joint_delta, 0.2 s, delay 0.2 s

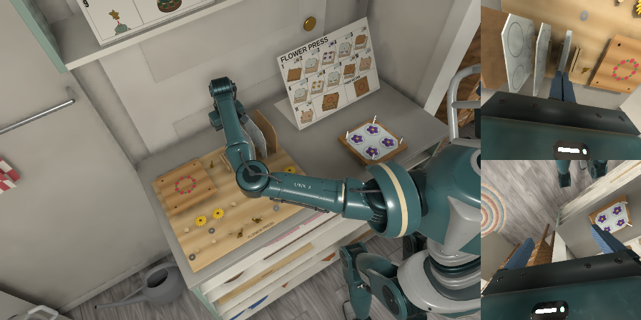R joints 156 51 -111 117 -41 102 -117, 286 -205 321, 0 0 -100, 0 100 0, 110. L joints 97 70 -80 67 -94 105 -163, 461 552 157, 1 0 -100, -35 94 -1, 1. Torso joints 341. Base. Camera -301 538 980, 62 0 -79, -15 -98 -12

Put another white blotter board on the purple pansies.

L531483511478490539492499 B500500500
